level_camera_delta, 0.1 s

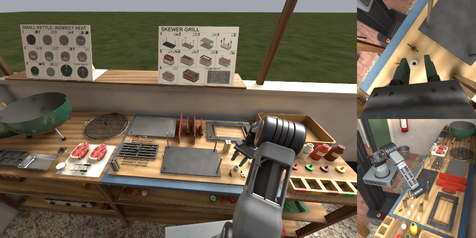R 308 640 431, -47 79 -40, -64 1 76, 35. Base. Camera 718, 0 63 77, 100 0 0

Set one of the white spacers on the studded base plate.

R501497499502495499500 B500500500
